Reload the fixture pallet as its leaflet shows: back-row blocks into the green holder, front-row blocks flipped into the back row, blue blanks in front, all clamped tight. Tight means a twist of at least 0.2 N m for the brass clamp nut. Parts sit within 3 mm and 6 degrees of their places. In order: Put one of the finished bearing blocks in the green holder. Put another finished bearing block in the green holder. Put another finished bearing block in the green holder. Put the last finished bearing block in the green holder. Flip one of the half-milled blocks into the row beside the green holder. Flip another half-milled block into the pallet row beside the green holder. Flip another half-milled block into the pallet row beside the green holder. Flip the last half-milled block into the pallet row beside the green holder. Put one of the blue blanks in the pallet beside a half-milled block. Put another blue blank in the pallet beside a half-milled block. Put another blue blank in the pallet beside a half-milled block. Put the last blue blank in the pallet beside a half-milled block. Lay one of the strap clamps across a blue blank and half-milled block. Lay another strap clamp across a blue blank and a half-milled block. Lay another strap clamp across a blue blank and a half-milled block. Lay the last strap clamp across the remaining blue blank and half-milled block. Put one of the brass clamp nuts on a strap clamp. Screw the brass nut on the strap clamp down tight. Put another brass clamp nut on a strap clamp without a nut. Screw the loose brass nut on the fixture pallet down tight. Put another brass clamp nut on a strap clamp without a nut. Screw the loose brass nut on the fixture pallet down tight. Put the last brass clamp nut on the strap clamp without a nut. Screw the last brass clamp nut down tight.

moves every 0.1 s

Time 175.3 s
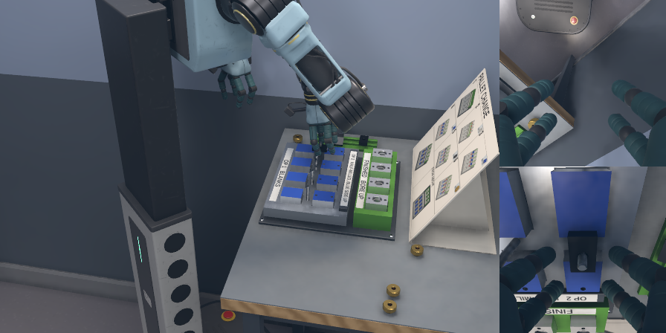C533 R552722612521598494522501598048t519468631i519532631m481528631r481472631e552655540 L492705650500600500441500581052t519534631i519466631m481466631r481534631e419653671

R500479501502502500500m500504500
R503474509507511500500r500498500
R507473518514522500500
R511478529521534502500
R514485537526543504500
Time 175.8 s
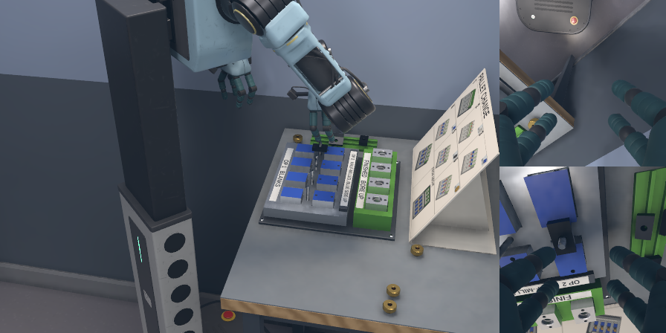C533 R553713617520598503541489590048t519468631i519532631m481532631r481468631e552655540 L492705650500600500441500581052t519534631i519466631m481466631r481534631e419653671

R516492543530549507500e484511505
R517499545532552510500e480513507
R517504547533553514500e476514509
R517510547533553518500
R518518546533551521500
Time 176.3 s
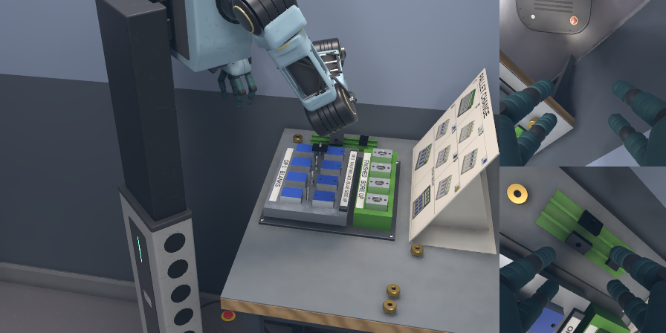C533 R559712637515594531592475531048t519468631i519532631m481532631r481468631e544660543 L492705650500600500441500581052t519534631i519466631m481466631r481534631e419653671

R517526543531548522500
R513531533524537519500
R507531521516524513500
R503522510509513507500
hold
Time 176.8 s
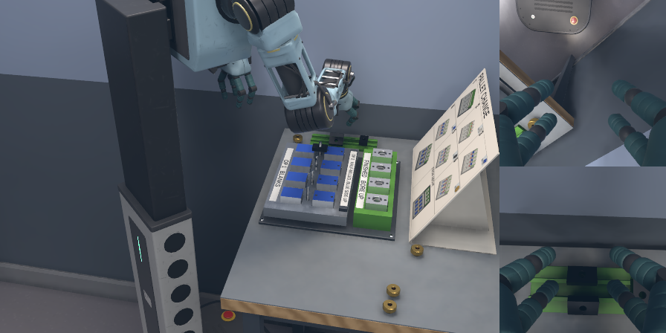C533 R564722650511586550598498481048t519468631i519532631m481532631r481468631e534663551 L492705650500600500441500581052t519534631i519466631m481466631r481534631e419653671

hold
hold
hold
hold
R500501501503500499500
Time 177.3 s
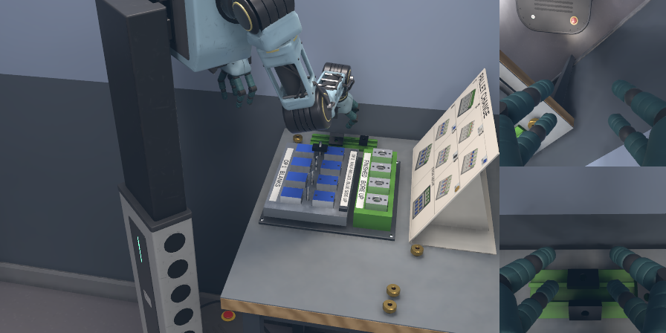C533 R564724651512585552598500478048t519468631i519532631m481532631r481468631e533664551 L492705650500600500441500581052t519534631i519466631m481466631r481534631e419653671

R501503503505500498500
R501504504506500498500
R501504504507500498500
R501507503
R501512501
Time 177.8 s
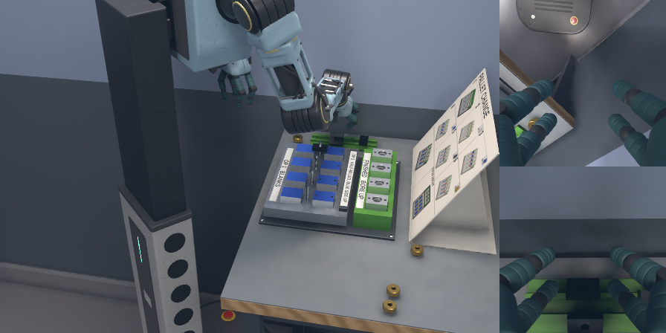C533 R564726653513580558598500478048t519468631i519532631m481532631r481468631e533664550 L492705650500600500441500581052t519534631i519466631m481466631r481534631e419653671

R500518500
R500521499
R499517498
hold
hold
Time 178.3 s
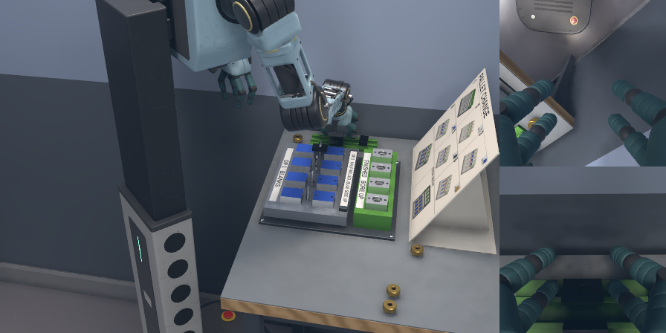C533 R564733653513580559598500478048t519468631i519532631m481532631r481468631e532664553 L492705650500600500441500581052t519534631i519466631m481466631r481534631e419653671

hold
R500500499
hold
hold
hold
Rt500505500i500495500m500495500r500505500
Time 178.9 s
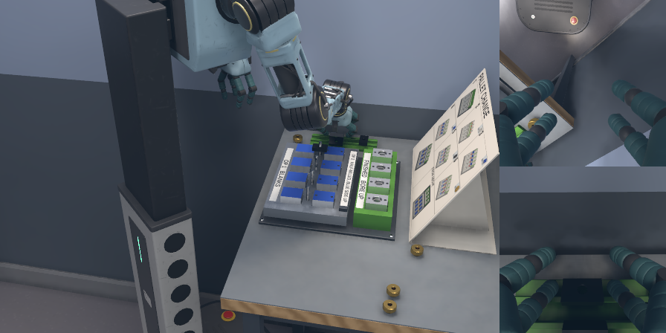C533 R565733653513580559598500478048t519468631i519532631m481532631r481468631e532664553 L492705650500600500441500581052t519534631i519466631m481466631r481534631e419653671

R499501499
Rt500505500i500495500m500495500r500505500
Rt500505500i500495500m500495500r500505500
R500501499i500495500m500495500r500505500
Rr500505500
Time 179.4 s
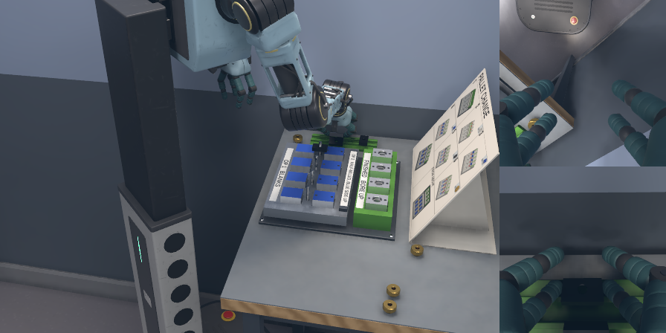C533 R564733653513580559598500478034t519476631i519525631m481527631r481472631e532664553 L492705650500600500441500581052t519534631i519466631m481466631r481534631e419653671

Rt500502499i500496499m500495499r500505499
R500500499t500505498i500492497m500490497r500510497
R500496499t500508498i500487496m500485496r500516496
R499490498r500515496
R497479494501500499500t500496502i500506502m500498500r500503500
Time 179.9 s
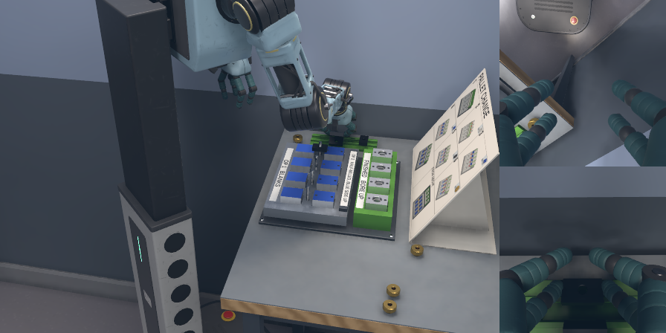C533 R564731653513580559598500478013t519483629i519513628m481525631r481474631e532664552 L492705650500600500441500581052t519534631i519466631m481466631r481534631e419653671

R495469487503500499500r500503500e500504474
R489464471505500498500m500497500r500504500
R483464455508500498500m500496500r500505500
R477468441511500497500t500499500r500506500
R474472433512499497500m500495500
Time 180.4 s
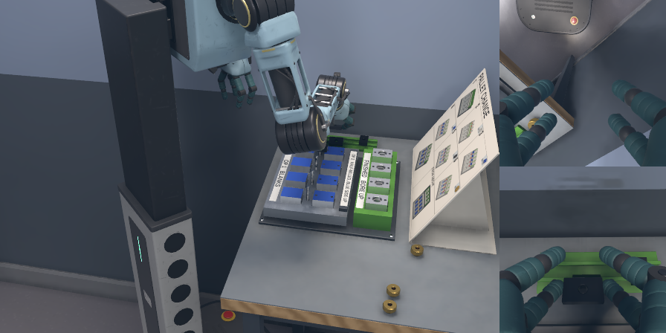C533 R560718638516574566597499477030t519477631i519523631m481527632r481474632e529666533 L492705650500600500441500581052t519534631i519466631m481466631r481534631e419652671

R473478431513499497500m500494499r500507499
R473483432513499497500m500493499
R474487436512500497500m500493498r500507498
R475490439512500497500m500492498
R474492437512500497500r500508498
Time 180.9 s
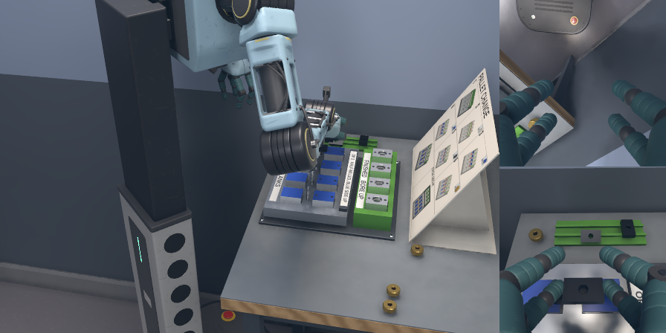C533 R551712611518561577597500477030t519477631i519523631m481526632r481474632e521657501 L492705650500600500441500581052t519534631i519466631m481466631r481534631e419653671

R473494433513499496500m500491498r500508498
R472497431513499496500r500509498
R473501432513499496500m500490497
R477506442511500497500r500509497
R482510456508500497500m500489497r500510497
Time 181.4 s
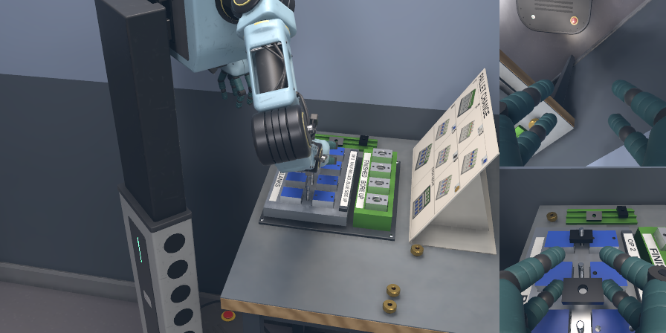C533 R542711584519546587598500478030t519477631i519523631m481526631r481474632e517638481 L492705649500600500441500581052t519534631i519466631m481466631r481534631e419653671

R489509473505500498500
Rm500489497r500511497
hold
Rm500488497r500512497
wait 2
Rm500487496r500513496
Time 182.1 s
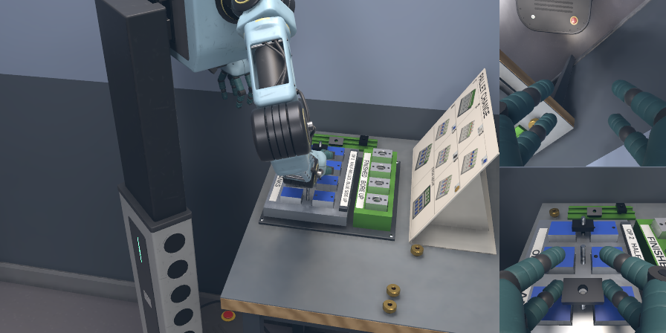C533 R540713580520543588598499478030t519477631i519523631m481525631r481474631e517635479 L492705649500600500441500581052t519534631i519466631m481466631r481534631e419653671

hold
R500500501m500486496r500514496
hold
R500500501
Rm500485496r500515496
hold
Rr500516496
Rm500484496
R500500500499500500500
R500500501497501501500r500517496
